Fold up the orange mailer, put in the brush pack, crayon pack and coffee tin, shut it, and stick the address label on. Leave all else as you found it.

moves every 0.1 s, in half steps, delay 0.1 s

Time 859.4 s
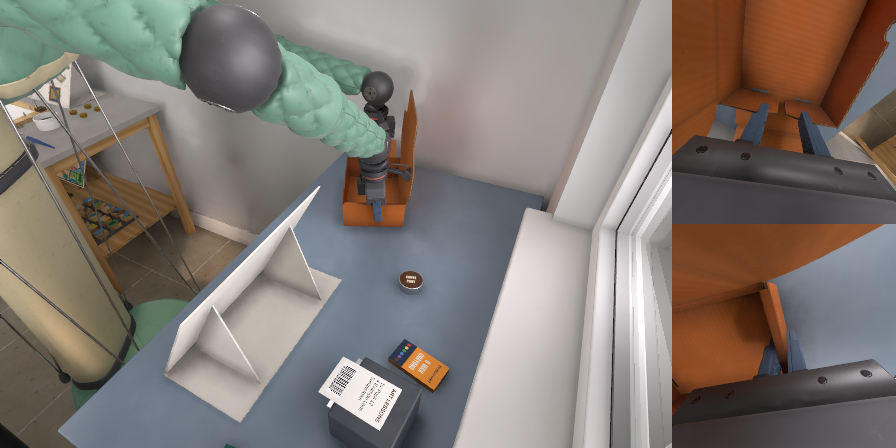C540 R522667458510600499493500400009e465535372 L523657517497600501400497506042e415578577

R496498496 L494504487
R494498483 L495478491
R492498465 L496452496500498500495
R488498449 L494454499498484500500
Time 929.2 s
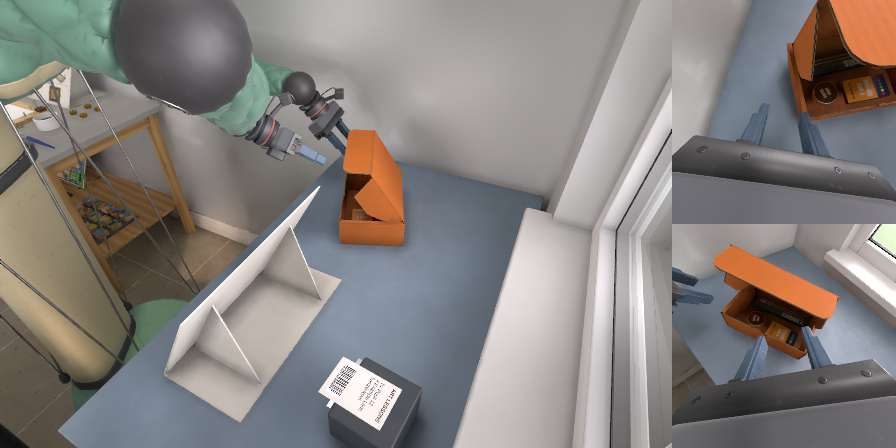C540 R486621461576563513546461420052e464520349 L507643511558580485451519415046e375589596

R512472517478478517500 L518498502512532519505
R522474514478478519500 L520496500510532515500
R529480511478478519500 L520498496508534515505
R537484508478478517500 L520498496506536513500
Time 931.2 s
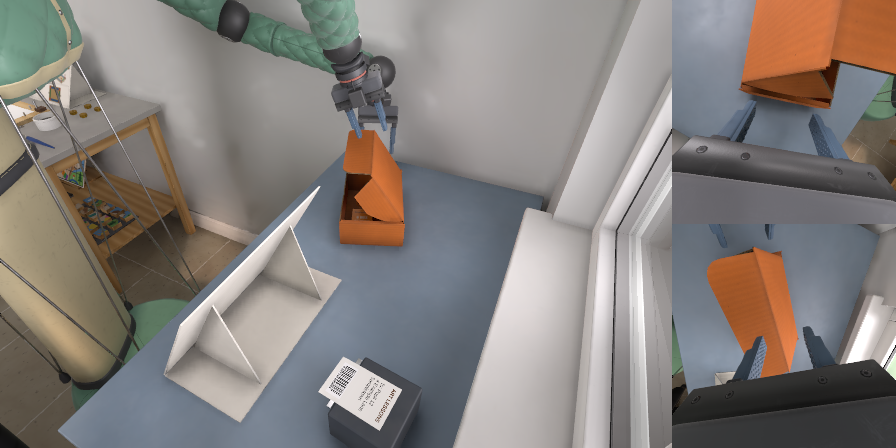C540 R518611470532595497594467490052e472486371 L524646506495590458401500511074e414571586

hold
R500498496 L500498496
hold
hold
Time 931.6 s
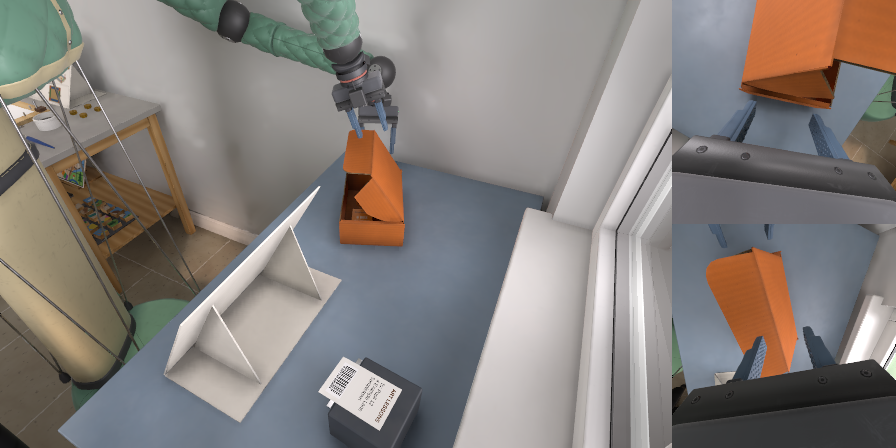C540 R518611470532595497594468490052e472486370 L524646506495590458401500511074e415571585

hold
L495512491
R496500498 L492526483
R496510496 L491532477502498500500
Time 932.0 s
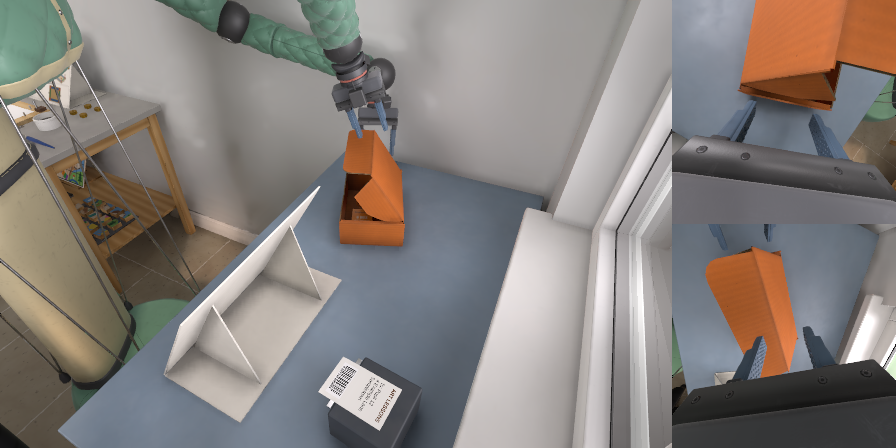C540 R518611470532595497594467490052e472486370 L523650504495590458401500510074e414573584

R496520496500498500500 L494528481
R494526499 L494522487
R494524499 L497516490
R496512498 L497514494
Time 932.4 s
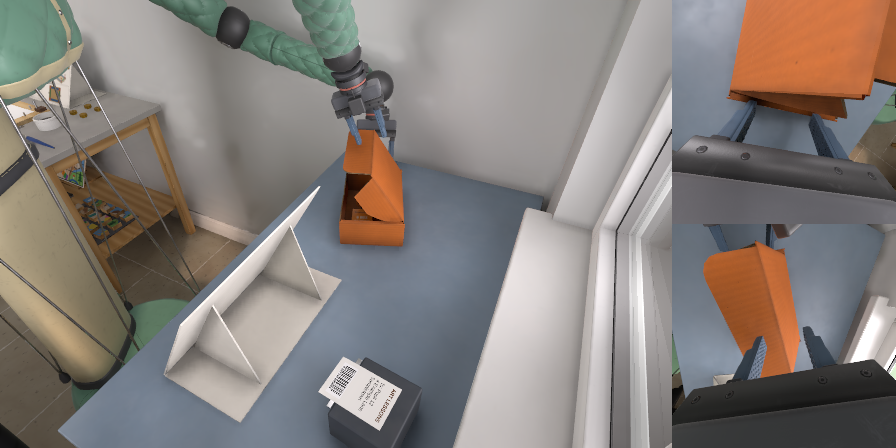C540 R518617470532595497594468491052e472490371 L523656501496591458400500510074e414575581

R496504498 L497514494
R486514500
R478530498 L496508496
R476538499
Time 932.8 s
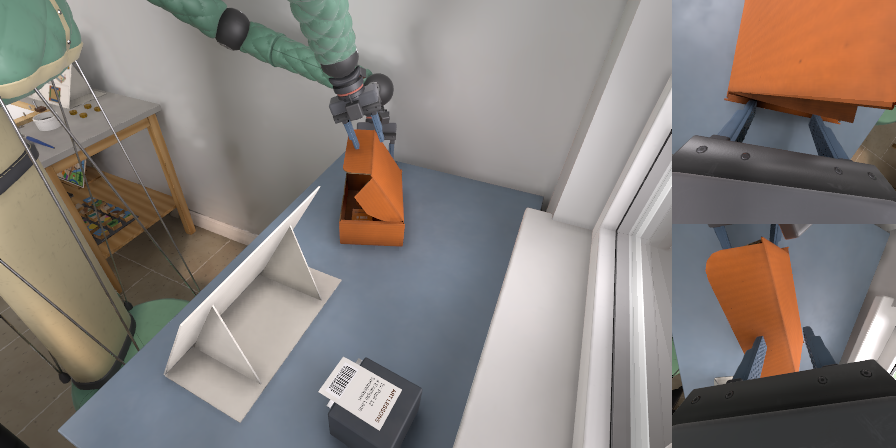C540 R514621470532595497594467491052e472493372 L523656501496591458400500510074e415576580

R476538499e499556506
R476538501e496566496
R476540499e494566497
R484538498e497548510
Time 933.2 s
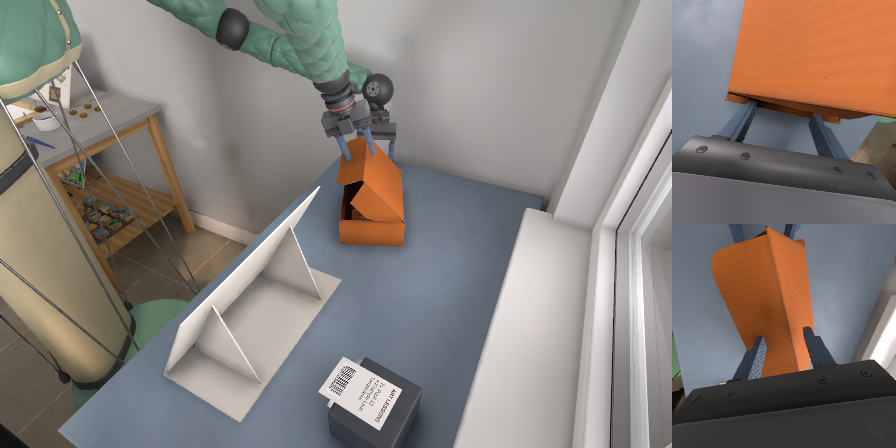C540 R510629470532595497594468491052e472504370 L523656501496591458400500510074e415575580

R490540499
R494544501
R502542498
R510542497
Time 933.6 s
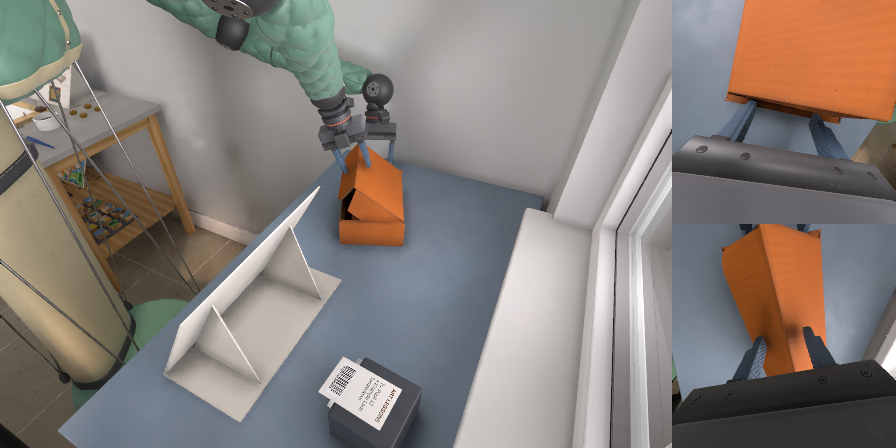C540 R509640470532595497594468491053e471511372 L523656501496590458400500510074e415576580

R516538496500500496500
R508534495498500486500
R496530496497500476500e491548511
R486524500499500474500e486562500
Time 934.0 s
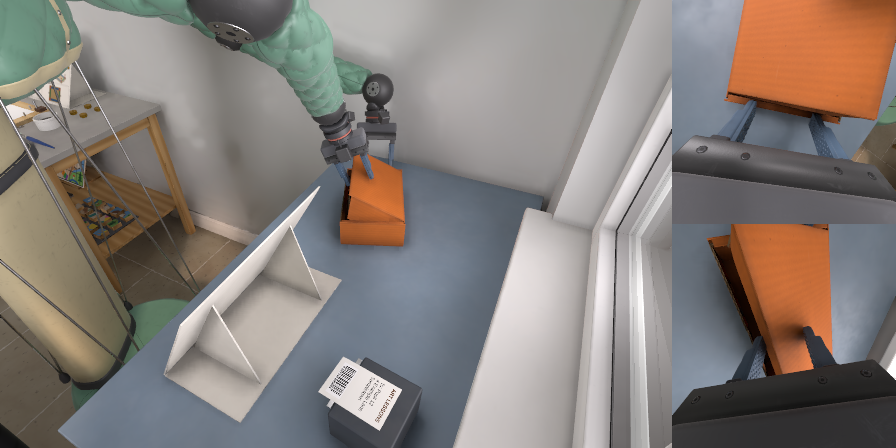C540 R510647470540591496591459491053e470518374 L523656501496590458400500509074e415576580

R478522500500500478522e488552503
R472518501499500492500e493534507
R470512501501500506527
R476516501501500510500
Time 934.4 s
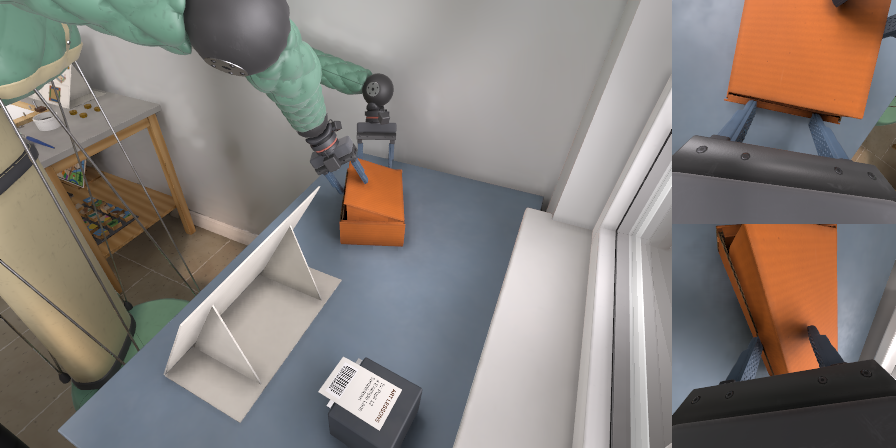C540 R505651471546589496588453491080e468525373 L523656501496590458400500510074e415576580

R482524500501500508505
R484528500501500508500
R486528500501500508500
R490524499501500506500
